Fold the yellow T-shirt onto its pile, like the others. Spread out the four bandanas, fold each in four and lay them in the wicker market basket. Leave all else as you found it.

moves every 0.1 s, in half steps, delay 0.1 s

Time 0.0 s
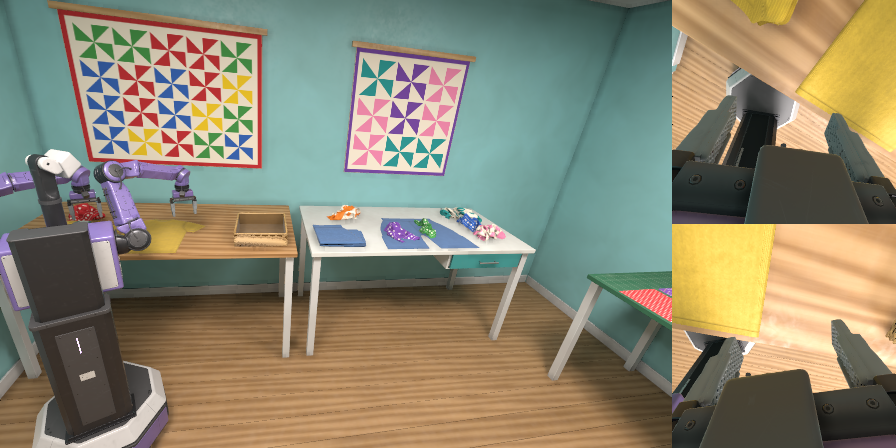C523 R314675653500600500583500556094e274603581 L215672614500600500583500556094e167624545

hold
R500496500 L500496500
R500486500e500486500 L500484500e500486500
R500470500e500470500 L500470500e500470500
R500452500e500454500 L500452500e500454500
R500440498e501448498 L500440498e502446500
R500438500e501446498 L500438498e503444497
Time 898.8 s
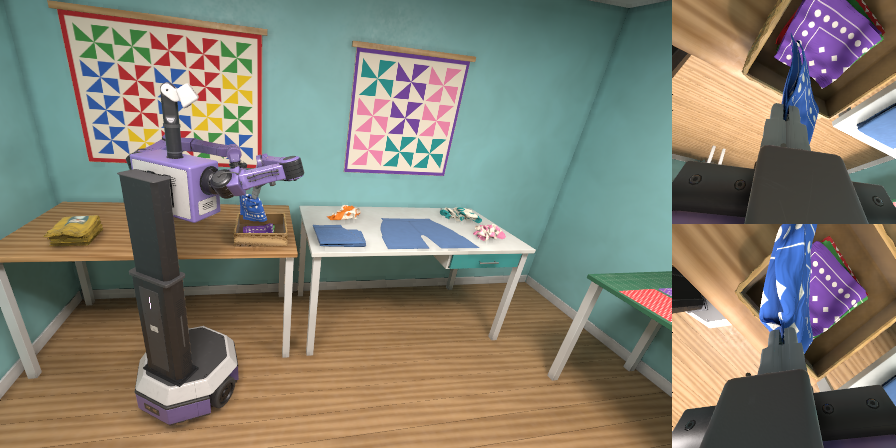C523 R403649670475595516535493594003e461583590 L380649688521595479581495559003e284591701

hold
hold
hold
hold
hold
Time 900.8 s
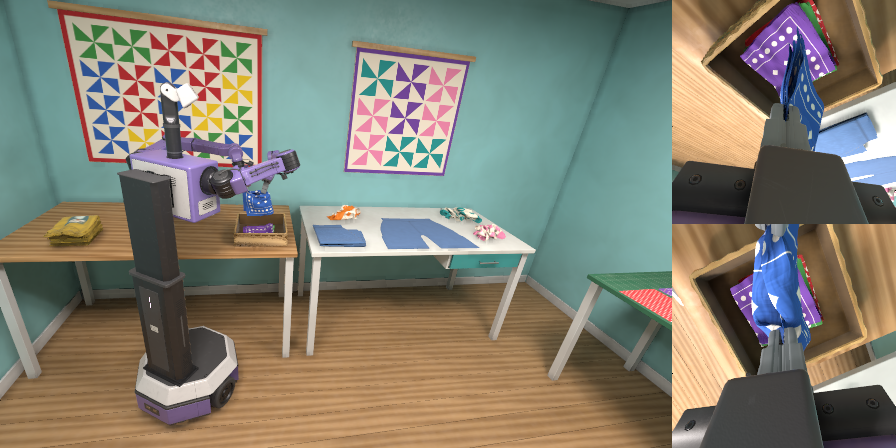C523 R410649697471595510503491600003e453581614 L383649700527596491554492584003e285591701

R513504569504470499500 L506502540503464497500
R511502569504468499500 L505502542504464499500
R509504568504466499500 L501504543504460499500
R507504566504464499500 L499506546504458499500
R503506561504462499500 L497506544504458499500
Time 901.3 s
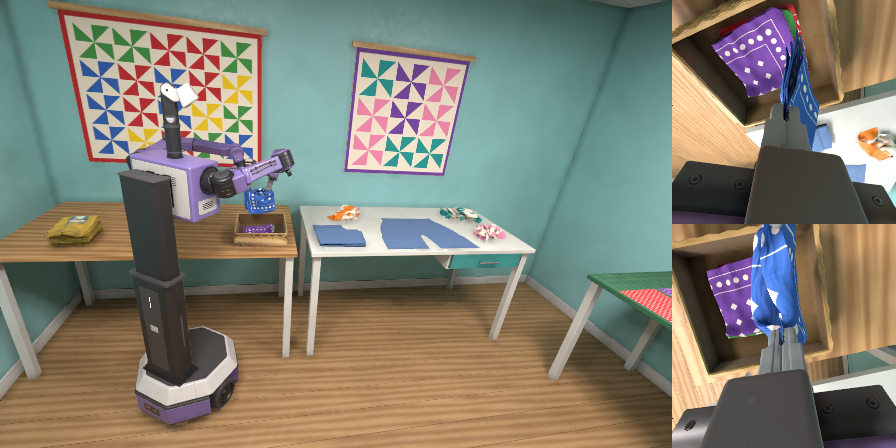C523 R413649713470595505480489597003e445584628 L385649709529596502530489595003e285591701

R498508556504464499500 L495508545504462499500
R494524549504474499500 L494524541504476499500
R492542543502486500500 L493542537
R494558534502494500500 L493558531502500500500
R497564528502496500500 L494564526
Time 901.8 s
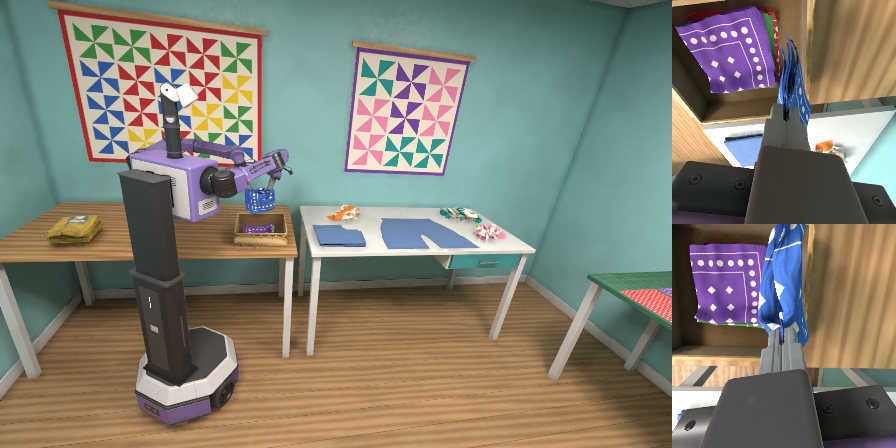C523 R413655726469595499458487590003e430593644 L384655720529595511506487599003e285594701

R497562519 L495560522500504500500
R497552513 L498552515
R498540509500498500500 L499538511
R500528506 L498528507
R499516504 L499516504
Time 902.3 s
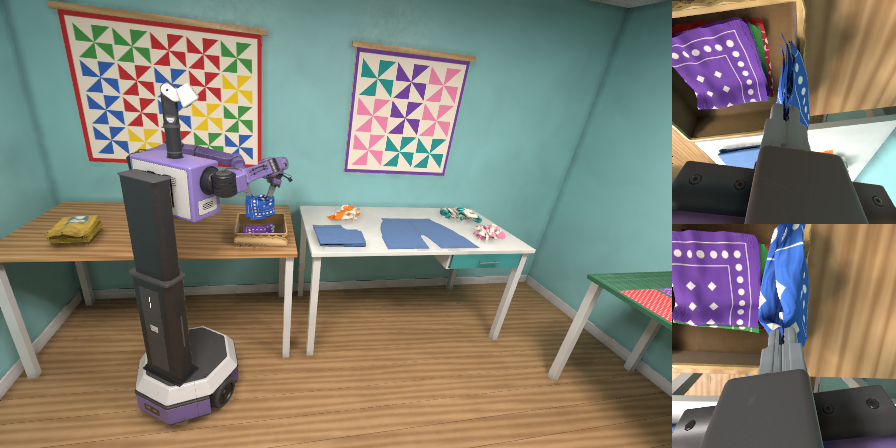C523 R412666729469595499456487589003e426600647 L383666724529595510508487599003e286599702

hold
hold
hold
hold
hold
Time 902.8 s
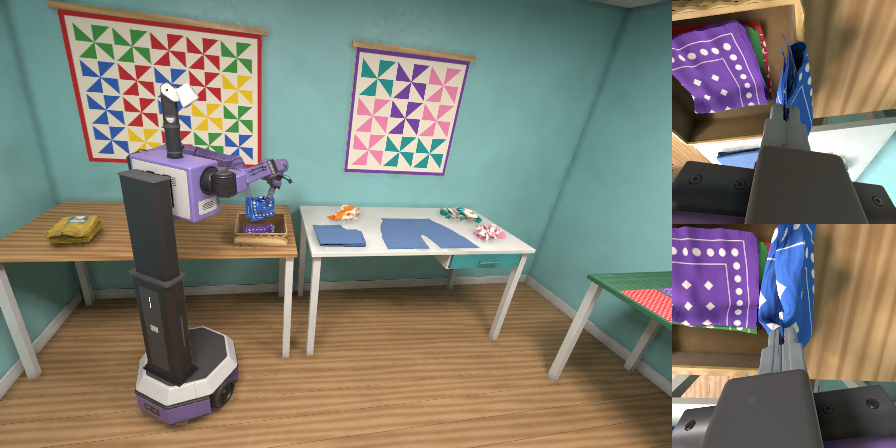C523 R412668730469595499456487589003e425602648 L383668724529595510508487599003e286600702

hold
hold
hold
R500506500 L498506499500502500500
R500514500500498498500 L498512499
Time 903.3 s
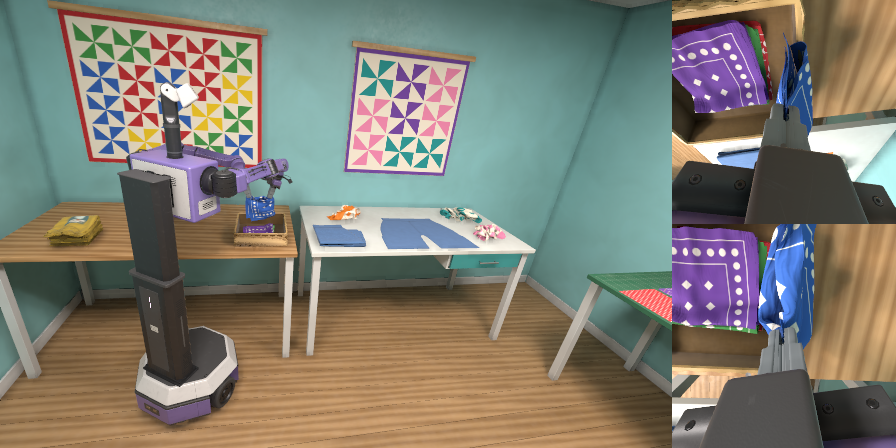C523 R412668730469595499456487589003e425602648 L383668724529595510508487599003e286600702

R500524500500496498500 L498522499498504500500
R500530498500494498500 L500528498498504500500
R501532489499490496500 L501532489497510503500
R504530476500486494500 L502530477497512505500
R509520463500486494500 L507520461497514505500
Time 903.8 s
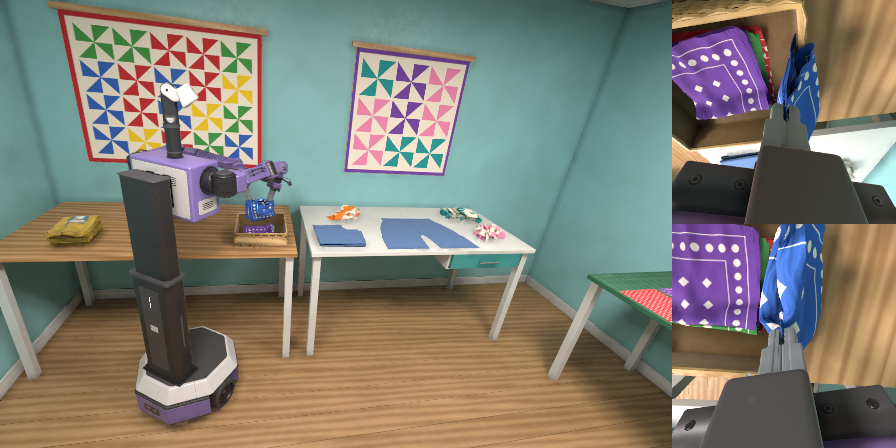C523 R412674729471596497452488587003e424604648 L383673723529596508513488598003e287603702

R510512452500488494500 L509512452498512507500
R511508446500488494500 L509510446500512506500
R509512446502488493500 L510512448500512506500
R510518448503486495500 L508518450500512506500
R509524452503486495500 L509522452500514506500
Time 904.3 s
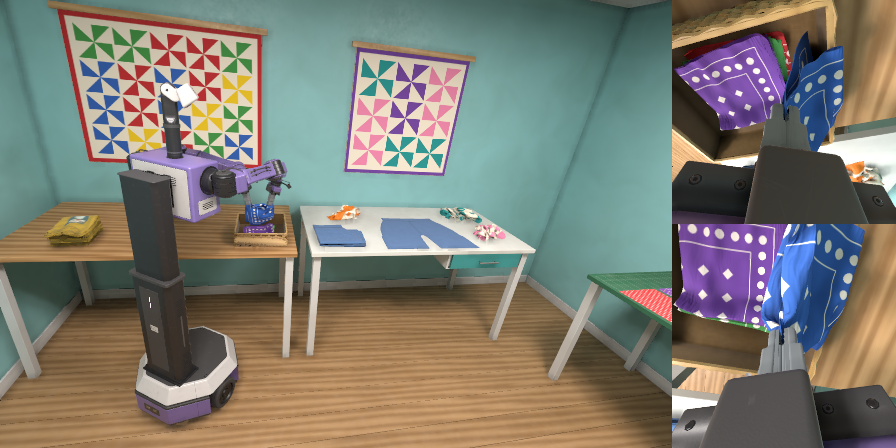C523 R414677720476597496444490582003e434600642 L384676714525597505522490597003e290603702

R509528454501486496500 L509528454500514506500
R508530457502488493500 L508532457501512506500
R508532457502488493500 L508534457501512506500
R508534459503488495500 L508534457501512506500
R508534459503488495500 L508534457500512506500
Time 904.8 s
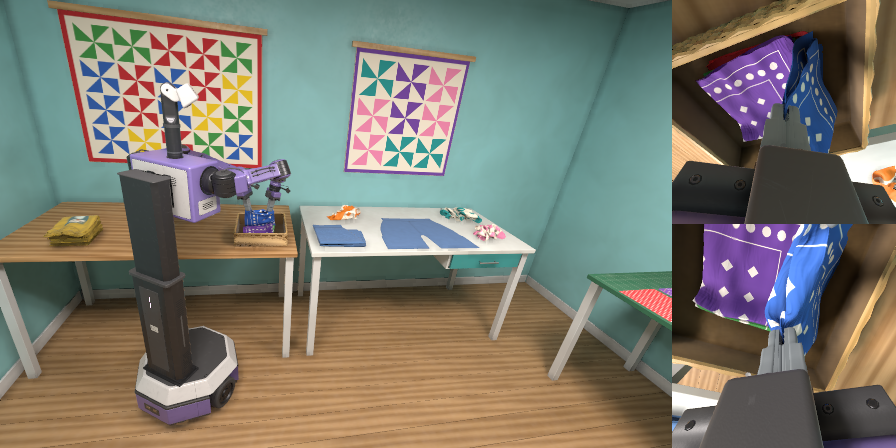C523 R416683709481598496435491575003e443598634 L387683703521598503532491594003e296605700

R508536459503488495500 L506534459501512506500
R508536459503488495500 L507534461501512506500
R509534461503488497500 L506534459503512505500
R507534461503488497500 L506536459503510503500
R507536461505490497500 L507536461503510503500
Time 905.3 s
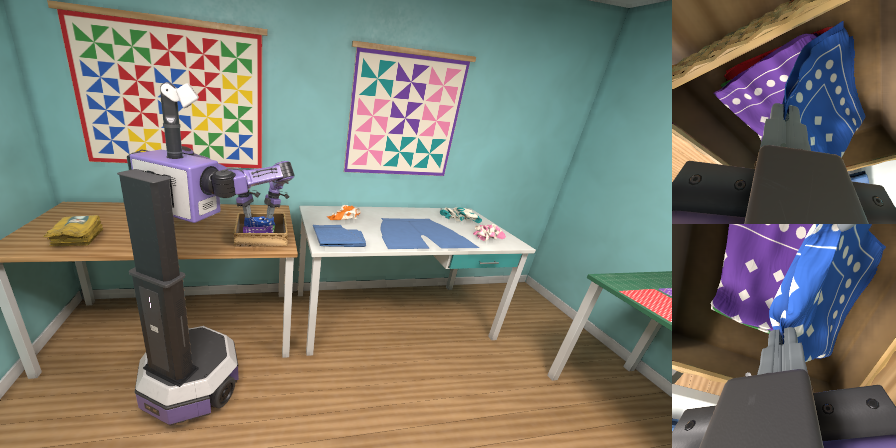C523 R418691701484599496429491570003e447599630 L388690695517599502541491591003e300607699

R507538461505490497500 L509536463503510503500
R507538463506490499500 L507538463503510505500
R507538463504490499500 L507540461503510505500
R508538465504490499500 L505538464503510503500
R507534469506490499500 L506532467505510503500
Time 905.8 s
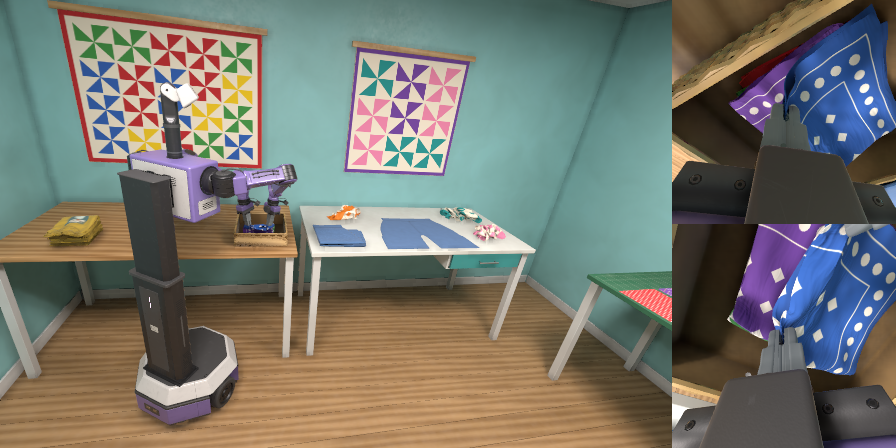C523 R419699692486599499424490564003e451601625 L390699687514599504548490587003e306611697

R506530474506490499500 L504528474504510501500
R503524479504492499500 L503522481504508501500
R502516485502494500500 L500516485
R500510494 L500510492502502501500
R501504498
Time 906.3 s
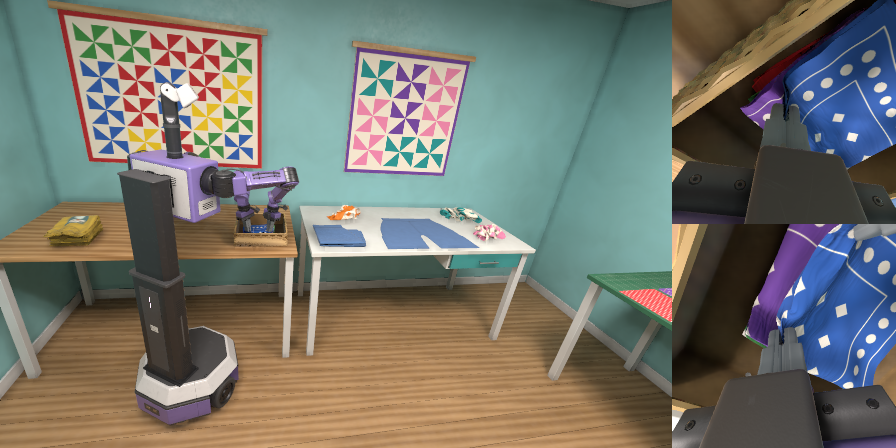C523 R420705687486599501419488558003e453603622 L391705681512599506553489584003e310614695

hold
hold
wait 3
R500500498502500500500 L501500498500502500500
R501502496 L501502496
R500504492504498499500 L502506491502502501500
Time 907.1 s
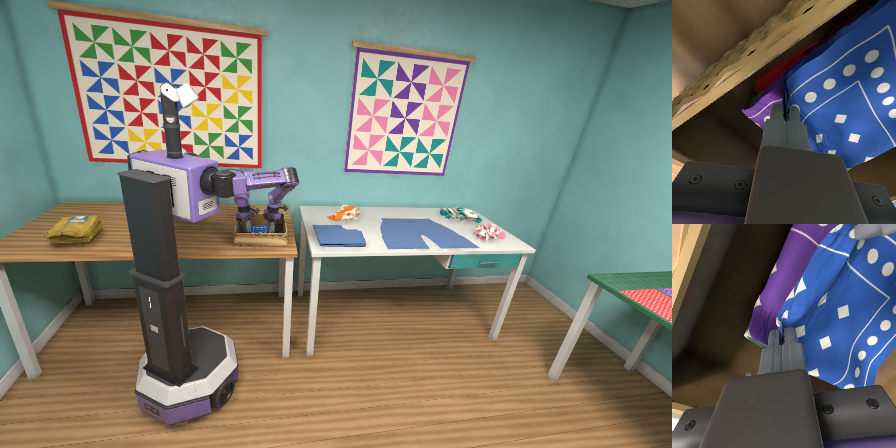C523 R421706686487599502419488558003e454603621 L391706680512599506554488583003e311614694

R501506489 L503508487
R501506487504498499500 L504508484503502503500
R503506487 L504506484
R501506489501498498500 L503506487
R500504494501498498500 L501504489500502502500
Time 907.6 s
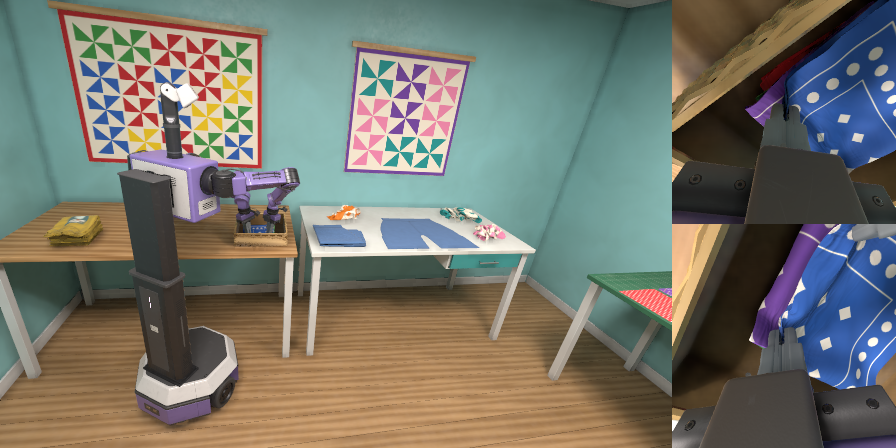C523 R421707684487599504419487557003e455603619 L391707677511599508555488583003e313614693

R501502496
hold
hold
hold
hold
R498498500500500500523 L498498500500500500522
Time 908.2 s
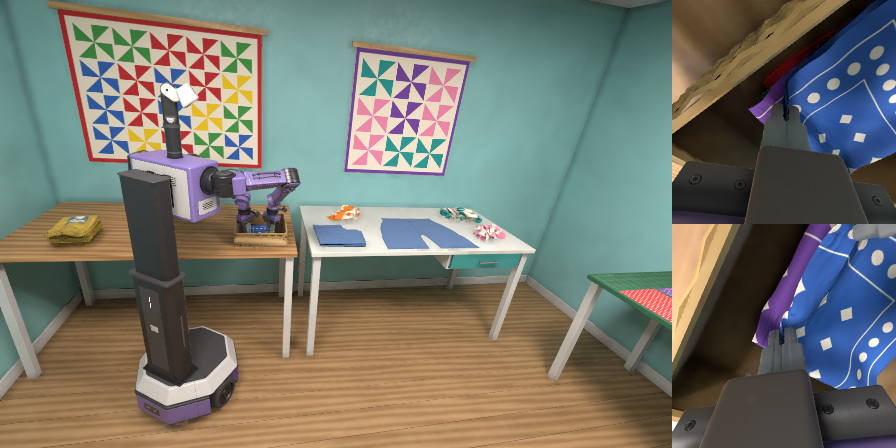C523 R421707683488599504418488556003e455603619 L392707677510599508556488582003e314614692

R498496500 L498496500
R500494500 L500494500
hold
hold
hold
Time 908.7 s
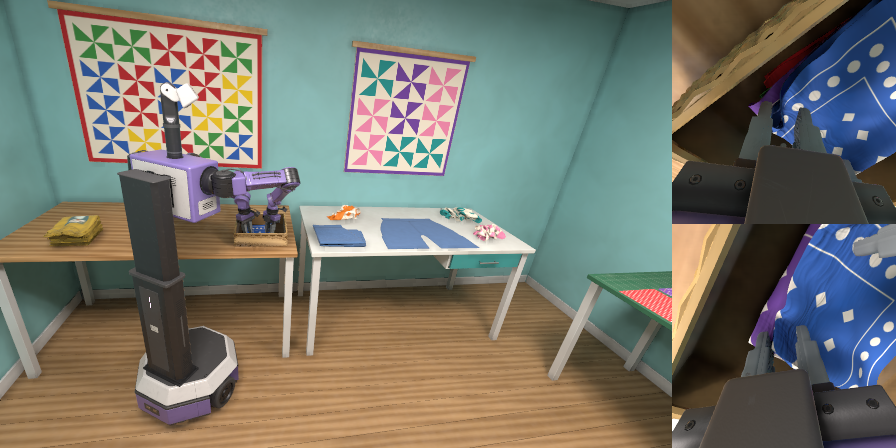C523 R421707683488599504418488556026e455603619 L392707677510599508556488582025e314614692

hold
R505498495 L494496493502500500500
R514494488 L488494486
R524488480500500502500 L481488476502498500500
R531482476 L480482470502498500500
R530470478500500502500 L482470471502498500500
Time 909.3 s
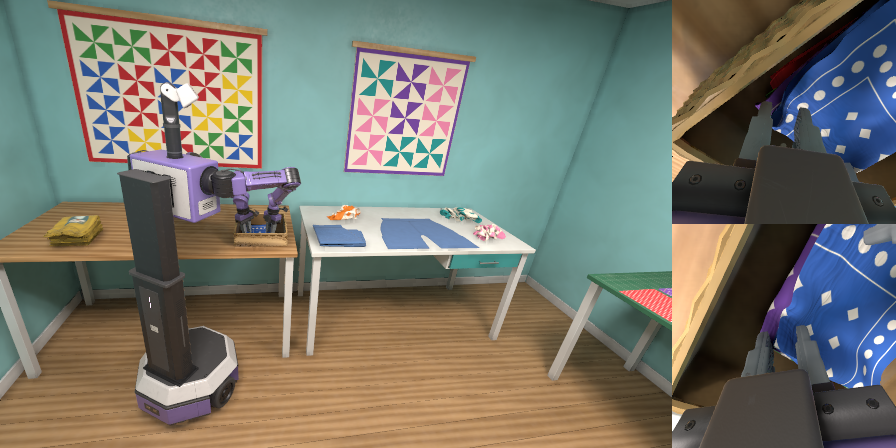C523 R423706682488599505418487556026e456602617 L390706675510599509556487582025e313613693

R522460482500500502500 L486460477
R514452488 L490452486502500500500
R507448494 L494450491
R505446497 L497448495e489474507
R503448497 L497448495
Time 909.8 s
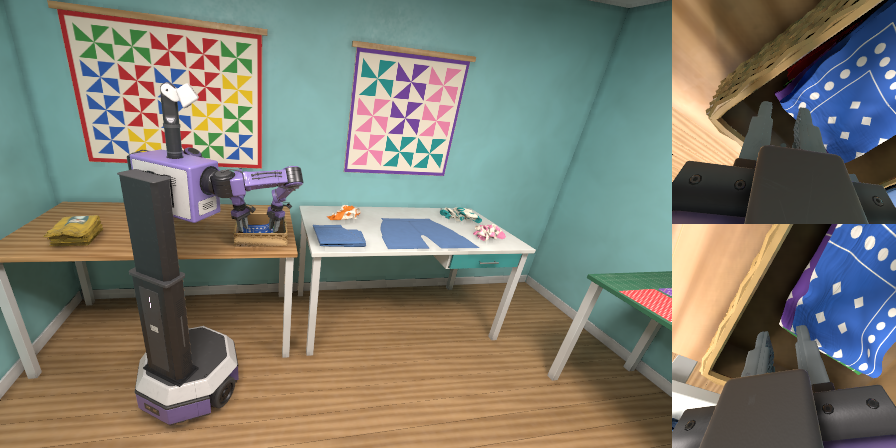C523 R428697678486599505418486556026e460598609 L387697670511599510555485582025e311607694

R505448495 L497448495
R503448495 L497448495
R503446497 L499446494
R503448497 L499448494
R503454497 L499452496
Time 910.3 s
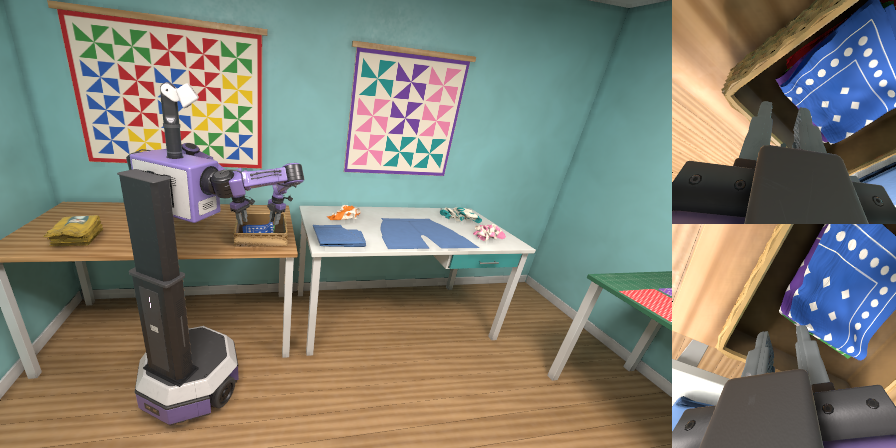C523 R429686677486599505418486556026e461593604 L386686669511599510555486582025e309601695

R501460498 L499460496
R500470500 L500470498
R500478500 L500478498
R500488500
hold
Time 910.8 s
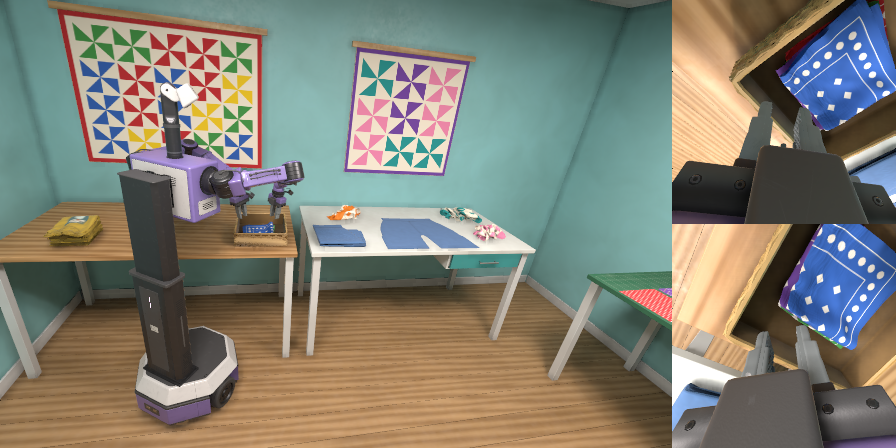C523 R429677677486599505418486556026e461590600 L386677668511599510555485582025e308595695

hold
L500500500
hold
R500498500500500500510 L500498500500500500511
R501496496 L499496494
R502490491500500498532 L498492490498500500521
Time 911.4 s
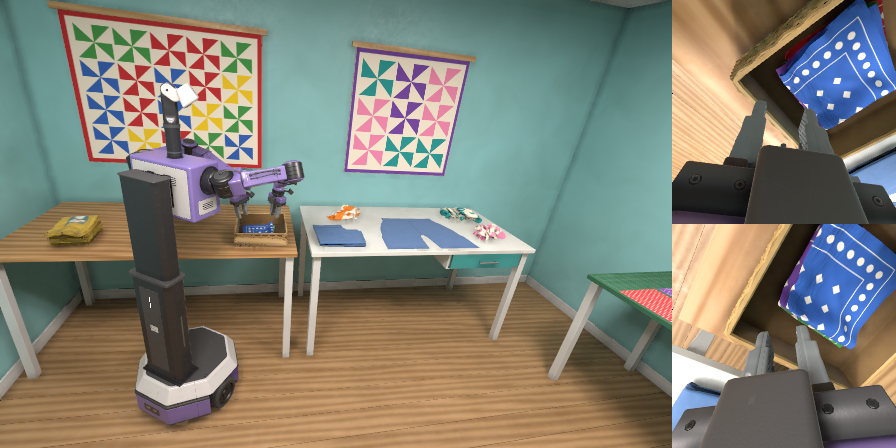C523 R429676677486599505418486556036e461590600 L386676668511599510555486582036e308595695

R504486483 L494486483496500501500
R505480478497498497521 L492480477496500501522
R506478474 L491476473497500503500
R506476474497500497511 L493476473497500503510
R505482478 L494480477
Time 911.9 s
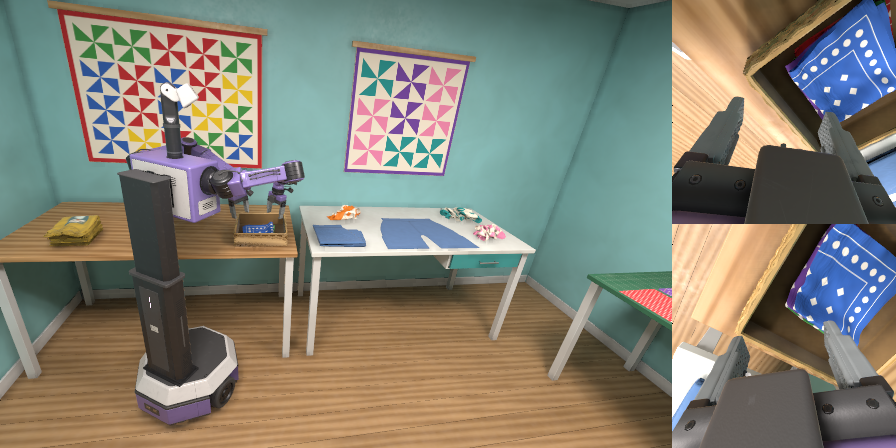C523 R430672672488599504418488556090e462588595 L385672663509599508555489583089e308593695

R504484484 L496486483
R504492491 L497492488498500500500
hold
hold
hold
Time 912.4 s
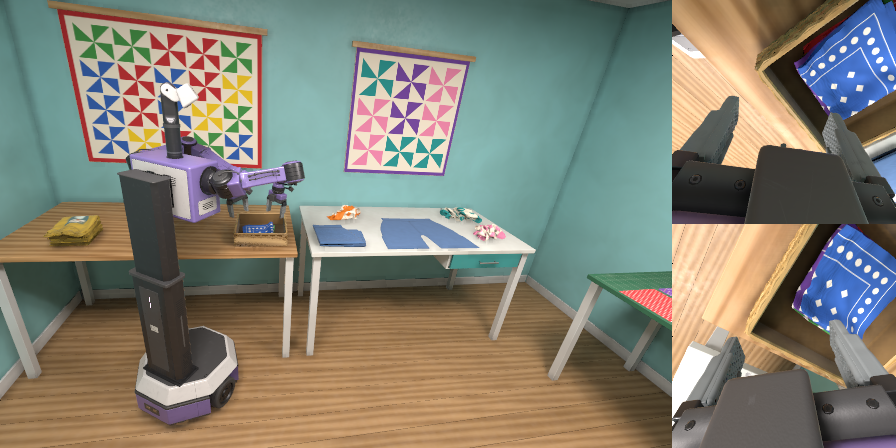C523 R431670670489599503418489556090e462588593 L384670661509599507555490583089e308592695

B499500500
B492500500
B478500500
B463500501
B450500501
R493492489501500498500 B442500501
